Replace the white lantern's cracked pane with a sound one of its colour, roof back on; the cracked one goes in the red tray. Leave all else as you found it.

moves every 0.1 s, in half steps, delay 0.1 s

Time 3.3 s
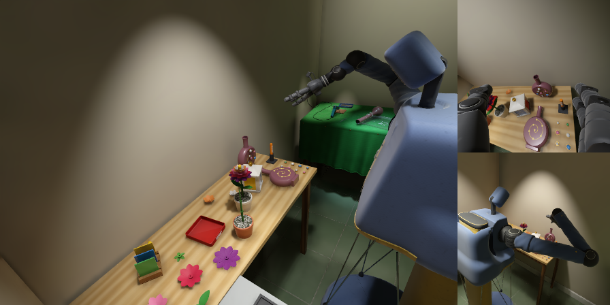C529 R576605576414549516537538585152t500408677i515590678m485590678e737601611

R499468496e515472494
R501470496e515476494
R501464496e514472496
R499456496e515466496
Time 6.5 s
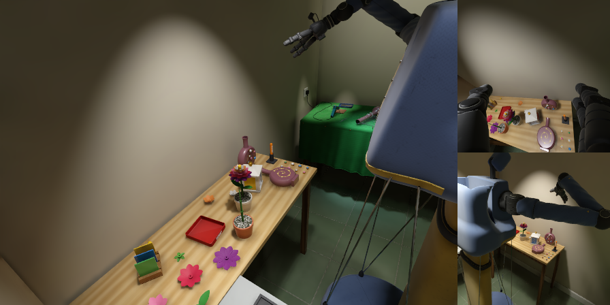C529 R576538576414549516537538585152t500408677i515590678m485590678e737533611

R501482496e517488491
R499488496
hold
hold
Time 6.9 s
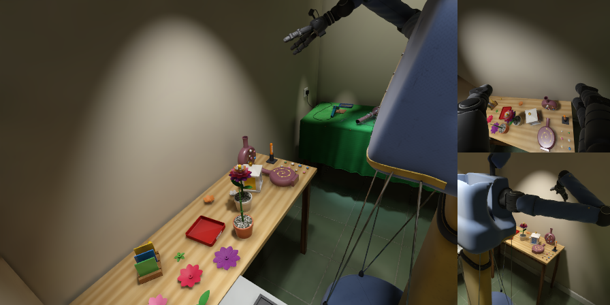C529 R576535576415550516538538585152t500408677i515590678m485590678e737529610

hold
hold
B502502506
B506505518
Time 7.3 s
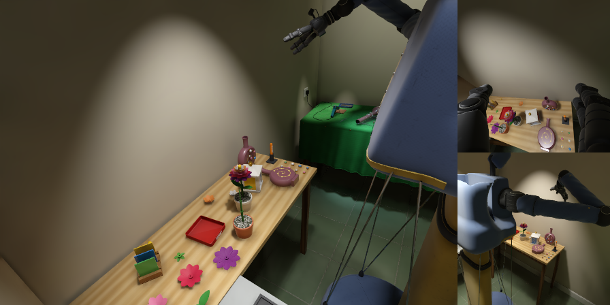C529 R576534576414549516537538585152t500408677i515590678m485590678e737529611

B509508532
B513512544
B516516555
B519518564
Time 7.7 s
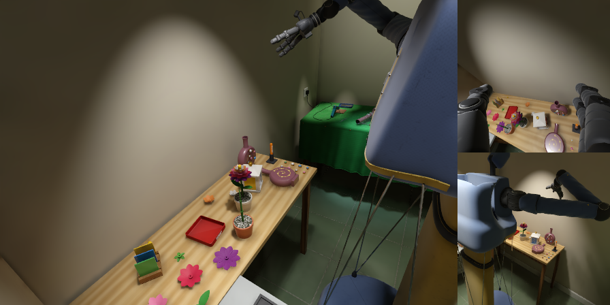C529 R554534565413549506527538588152t500408677i515590678m485590678e714529617

B520519570
B521520573
B521521573
B521520571
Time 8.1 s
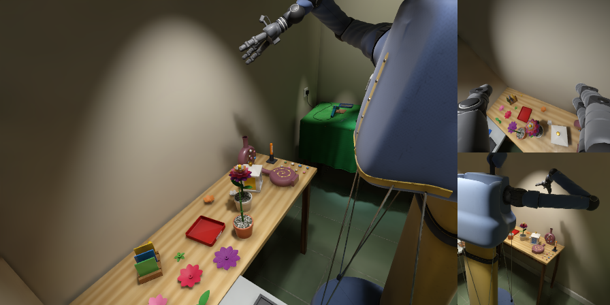C529 R513535538414549487508538592152t500408677i515590678m485590678e661529622

B519519566
B517516558
B514513547
B511510536
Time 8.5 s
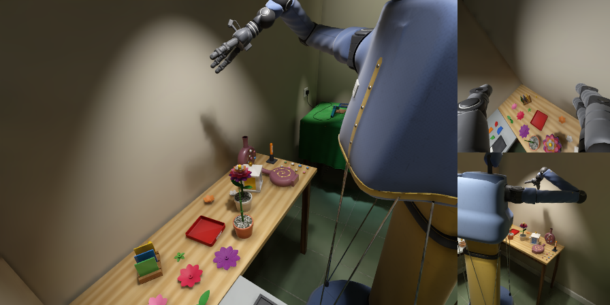C529 R483535506418550471491538592152t500408677i515590678m485590678e611529617

B507506522
hold
hold
hold
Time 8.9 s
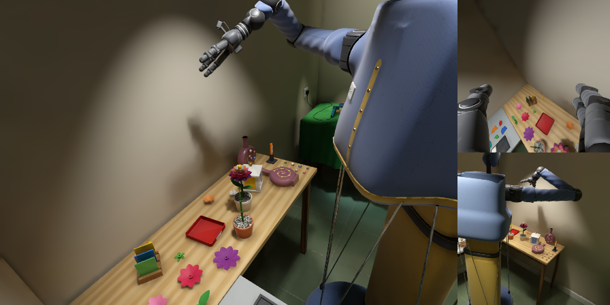C529 R476534497420550467486538591152t500408677i515590678m485590678e594529613

hold
hold
hold
hold
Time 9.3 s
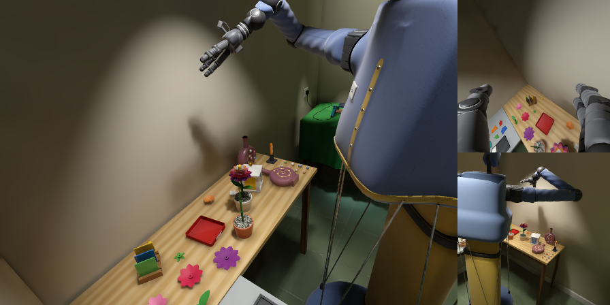C529 R476534497420549467486538591152t500408677i515590678m485590678e593529613

hold
R506498499498502500500t500501500i500499500m500499500
R509506505489506494500t500509500i500491500m500491500
R510516511477514485500t500512500i500488500m500488500
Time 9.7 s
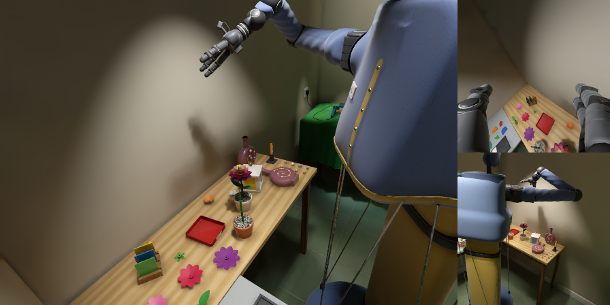C529 R476535497420549467487540591152t500409677i515589678m485589678e593529613

R515530520464524477500t500511500i500489500m500489500
R519540529453532471500t500509499i500490499m500490499
R523546533449536470500t500507500i500489500m500489500
R525548532446538468500t500506500i500489500m500489500
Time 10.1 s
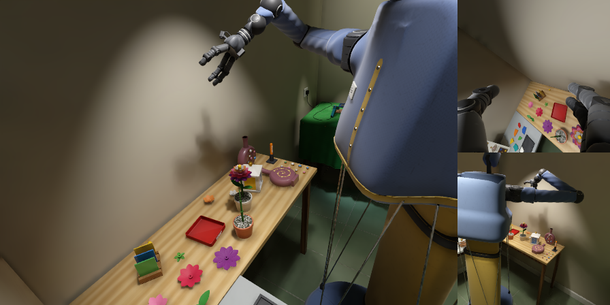C529 R479543503422554467513565575128t500423677i515574678m485574678e602531614

R523550531446540468500t500506500i500488500m500488500
R523550529448542468500t500507500i500489500m500489500
R522552527448542468500t500507500i500489500m500489500
R522554525448542468500t500508500i500488500m500488500
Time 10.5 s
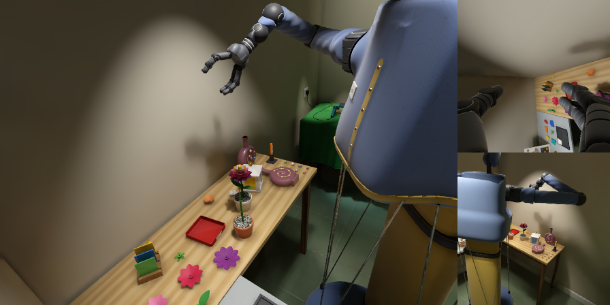C529 R484555510426558467549581533107t500431677i515560678m485560678e616533615

R524556527449544470500t500508500i500488500m500488500
R526556526449544470500t500509500i500488500m500488500
R528556524449546470500t500509500i500488500m500488500
R526558524451548469500t500510500i500495500m500495500
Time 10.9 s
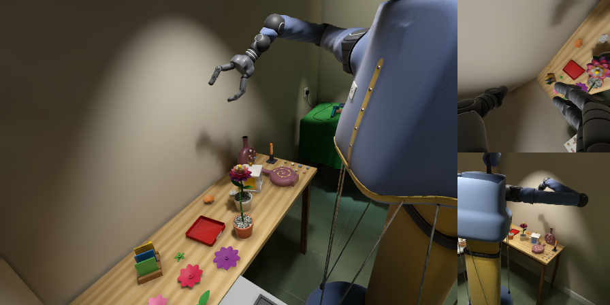C529 R489568517429562467569569481083t500441677i515547678m485547678e629533614

R526558522451548471500t500509500i500495500m500495500
R526560522451548471500t500511500e557494491
R527560520451548471500t500506500i500499500m500499500e555496491
R527562520451550471500t500507499i500493499m500493499e549494490
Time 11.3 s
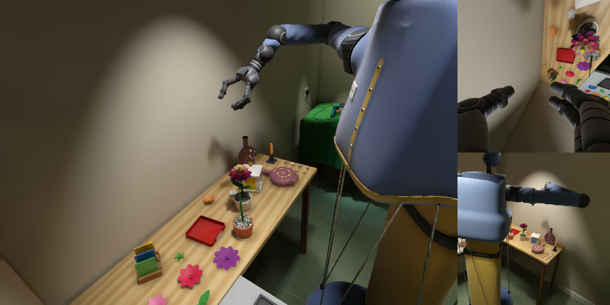C529 R495582522431565468566537434066t500453677i515541678m485541678e640531613

R529564520451552471500t500503500i500499500m500499500
R529562518451552473500t500506499i500495499m500495499
R527562516451554473500t500503500i500502500m500502500
R527562516453554473500
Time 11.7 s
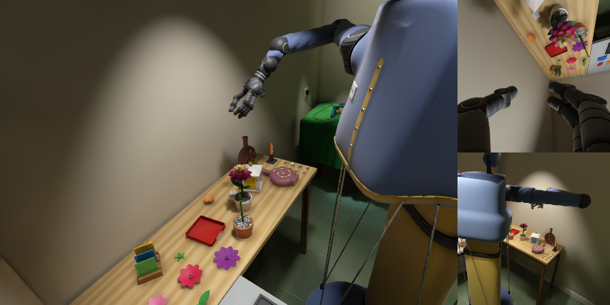C529 R500597527433568470536494407056t500458676i515537678m485537678e648530611

R529564516453554473500
R528564514454556475500
R528562512454556477500e527494494
R528560514454556477500e519498493
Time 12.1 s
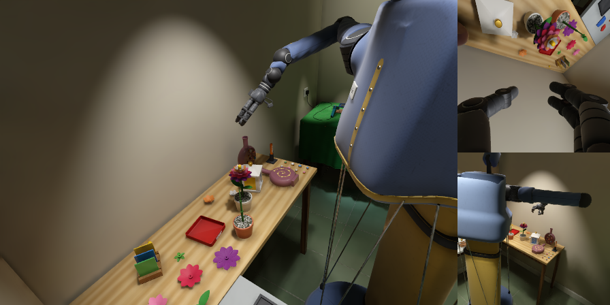C529 R506612531434570472492457410057t500459676i515539678m485539678e653527610

R526560512454556477500e515496496
R526558510456556479500
R526558508456558479500
R525556506456558479500
